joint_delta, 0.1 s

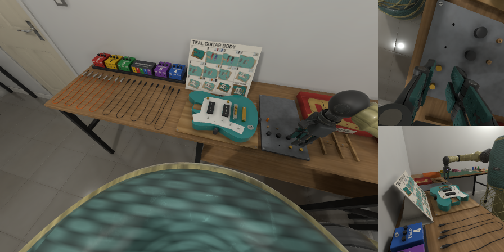R joints 154 93 24 132 -93 -90 -43, 485 -459 91, 0 1 -100, 99 -11 0, 29. Torso joints 648. Base. Head 7 55. Camera 121 6 636, 57 7 -82, 12 -99 0

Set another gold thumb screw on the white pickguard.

R438503518495469526473500 E500500
